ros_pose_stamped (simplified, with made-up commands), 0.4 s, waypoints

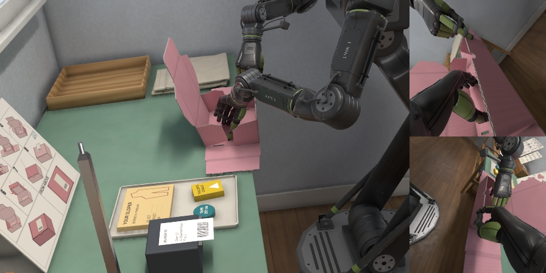R 328 -144 849, 2 -10 -99, 30 95 -9, 0, tips 33 78 95, 30 109 122, 6 41 64, -10 38 59, -22 37 54. L 431 40 797, 42 0 -91, -3 100 -1, 80, tips 14 0 125, 18 -95 125, 4 -95 125, -13 -96 121, -28 -96 107. Base. Camera 416 1632 1598, 5 -89 -46, -99 1 -14
right_pose: {position: {x: 0.3282, y: -0.1437, z: 0.8485}, orientation: {x: 0.149, y: 0.988, z: -0.048, w: 0.016}}
right_gripper: {position: 0.0000}
right_thumb: {thumb_x: 0.0328, thumb_y: 0.0784, thumb_z: 0.0945}
right_index: {index_x: 0.0304, index_y: 0.1087, index_z: 0.1220}
right_middle: {middle_x: 0.0056, middle_y: 0.0406, middle_z: 0.0637}
right_ring: {ring_x: -0.0097, ring_y: 0.0375, ring_z: 0.0588}
right_little: {little_x: -0.0221, little_y: 0.0374, little_z: 0.0543}
left_pose: {position: {x: 0.4308, y: 0.0401, z: 0.7969}, orientation: {x: -0.016, y: 0.976, z: -0.003, w: 0.217}}
left_gripper: {position: 0.0795}
left_thumb: {thumb_x: 0.0137, thumb_y: -0.0005, thumb_z: 0.1247}
left_index: {index_x: 0.0184, index_y: -0.0953, index_z: 0.1247}
left_middle: {middle_x: 0.0041, middle_y: -0.0947, middle_z: 0.1255}
left_ring: {ring_x: -0.0128, ring_y: -0.0960, ring_z: 0.1214}
left_little: {little_x: -0.0279, little_y: -0.0961, little_z: 0.1066}
base: {forward: 0.0000, left: 0.0000, turn_left: 0.000}

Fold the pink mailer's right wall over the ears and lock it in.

right_pose: {position: {x: 0.2890, y: -0.1842, z: 0.8517}, orientation: {x: 0.157, y: 0.987, z: -0.030, w: 0.012}}
right_thumb: {thumb_x: 0.0333, thumb_y: 0.0778, thumb_z: 0.0953}
right_index: {index_x: 0.0274, index_y: 0.1107, index_z: 0.1209}
right_middle: {middle_x: 0.0056, middle_y: 0.0406, middle_z: 0.0636}
right_ring: {ring_x: -0.0097, ring_y: 0.0378, ring_z: 0.0591}
right_little: {little_x: -0.0218, little_y: 0.0370, little_z: 0.0545}
left_pose: {position: {x: 0.4294, y: 0.0436, z: 0.7867}, orientation: {x: -0.015, y: 0.977, z: 0.012, w: 0.212}}
left_gripper: {position: 0.0796}
left_thumb: {thumb_x: 0.0150, thumb_y: -0.0004, thumb_z: 0.1246}
left_index: {index_x: 0.0211, index_y: -0.0935, index_z: 0.1257}
left_middle: {middle_x: 0.0040, middle_y: -0.0949, middle_z: 0.1255}
left_ring: {ring_x: -0.0128, ring_y: -0.0967, ring_z: 0.1216}
left_little: {little_x: -0.0279, little_y: -0.0962, little_z: 0.1067}
base: {forward: 0.0000, left: 0.0001, turn_left: 0.000}
